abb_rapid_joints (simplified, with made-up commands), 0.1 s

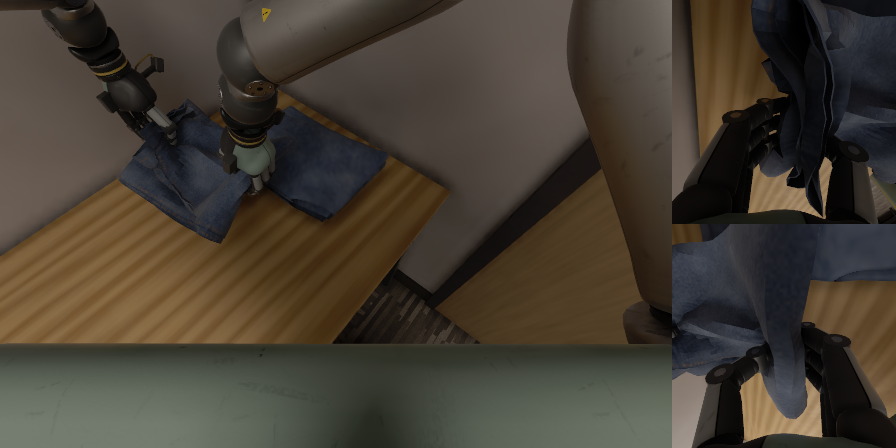R joints 119 -11 -124 91 -36 15 -44, 505 184 946, 15 28 -95, -44 -84 -32, 10, tips 0 -17 142, 23 6 145, 0 11 146, -23 9 145. L joints 119 36 -145 74 -60 37 -172, 613 381 951, -5 -9 -99, -46 -88 11, 15, tips 0 26 144, 23 -3 146, 0 -7 146, -23 -3 146. Torso joints 719. Base. Head 0 60. Camera 126 2 1428, 49 0 -87, 0 -100 0
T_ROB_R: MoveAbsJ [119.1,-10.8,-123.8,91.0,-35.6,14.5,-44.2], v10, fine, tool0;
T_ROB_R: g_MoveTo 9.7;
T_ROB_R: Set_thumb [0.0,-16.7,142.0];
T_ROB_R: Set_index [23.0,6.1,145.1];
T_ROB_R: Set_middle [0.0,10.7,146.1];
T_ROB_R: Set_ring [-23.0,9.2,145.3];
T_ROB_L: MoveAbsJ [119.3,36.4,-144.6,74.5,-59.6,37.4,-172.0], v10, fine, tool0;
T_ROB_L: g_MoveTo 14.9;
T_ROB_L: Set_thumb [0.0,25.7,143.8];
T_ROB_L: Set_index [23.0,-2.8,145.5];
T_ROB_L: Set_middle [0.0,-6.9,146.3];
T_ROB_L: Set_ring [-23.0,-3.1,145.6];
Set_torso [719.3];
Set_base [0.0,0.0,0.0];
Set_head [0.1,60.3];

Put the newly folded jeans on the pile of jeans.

T_ROB_R: MoveAbsJ [119.2,-10.8,-123.6,91.2,-35.7,14.6,-43.9], v500, fine, tool0;
T_ROB_R: g_MoveTo 0.0;
T_ROB_R: Set_thumb [0.0,8.7,128.8];
T_ROB_R: Set_index [23.0,-7.0,137.9];
T_ROB_R: Set_middle [0.0,-8.4,138.0];
T_ROB_R: Set_ring [-23.0,-4.4,138.8];
T_ROB_L: MoveAbsJ [119.5,36.7,-144.6,74.7,-59.7,37.3,-172.3], v600, fine, tool0;
T_ROB_L: g_MoveTo 0.4;
T_ROB_L: Set_thumb [0.0,-5.1,129.7];
T_ROB_L: Set_index [23.0,12.9,137.3];
T_ROB_L: Set_middle [0.0,11.1,137.3];
T_ROB_L: Set_ring [-23.0,12.5,136.8];
Set_base [26.4,-19.4,-5.3];
